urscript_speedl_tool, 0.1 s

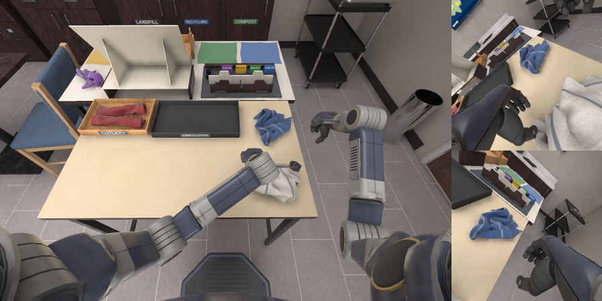R 341 580 458, 0 100 0, 0 0 100, 37, tips 15 21 124, 21 73 125, 4 73 126, -13 74 122, -28 75 109. L 109 652 352, 0 100 -2, 0 -2 -100, 39, tips 15 -20 124, 21 -74 125, 4 -74 125, -13 -74 121, -28 -76 109. Base. Head 0 56. Camera 707, 0 83 56, 100 0 0

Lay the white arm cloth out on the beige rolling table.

speedl(in_tool([0.000, 0.000, 0.000, 0.00, 0.00, 0.00]), a=5) # right
rq_move(155) # right
set_thumb([0.000, 0.000, 0.000]) # right
set_index([0.000, 0.000, 0.000]) # right
set_middle([0.000, 0.000, 0.000]) # right
set_ring([0.000, 0.000, 0.000]) # right
set_little([0.000, 0.000, 0.000]) # right
speedl(in_tool([-0.001, 0.005, 0.048, 0.00, 0.00, 0.00]), a=5) # left
rq_move(152) # left
set_thumb([0.000, 0.000, 0.000]) # left
set_index([0.000, 0.000, 0.000]) # left
set_middle([0.000, 0.000, 0.000]) # left
set_ring([0.000, 0.000, 0.000]) # left
set_little([0.000, 0.000, 0.000]) # left
set_base([0.000, 0.000, 0.00])
set_head([0.00, 0.00])
